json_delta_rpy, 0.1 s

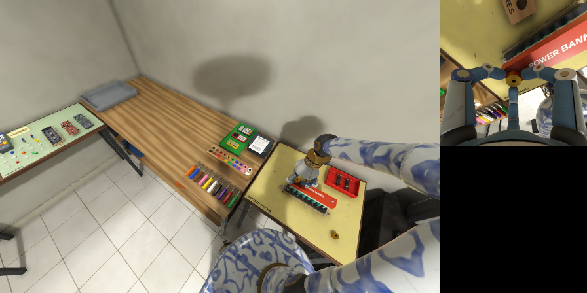R 451 98 891, 0 0 -100, -90 -44 0, 31, tips 0 -23 132, 20 11 133, -20 11 132. Base. Camera 2 196 1505, 51 38 -77, 59 -81 0

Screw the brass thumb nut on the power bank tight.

{}
